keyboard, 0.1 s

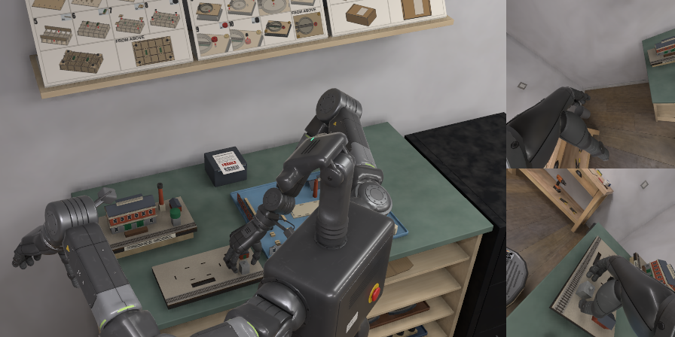R -9 1402 1397, -5 100 3, -89 -3 -46, 46, tips 15 16 125, 23 77 125, 6 77 125, -10 40 64, -21 38 58. L -374 953 931, 0 100 0, 83 0 -56, 96, tips 15 12 123, 21 -106 124, 4 -106 125, -13 -107 122, -28 -104 102. Base. Camera 1454, 1 60 80, 100 -1 0

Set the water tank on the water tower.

R> r10 w2 ring 0 0 1 little 0 1 1
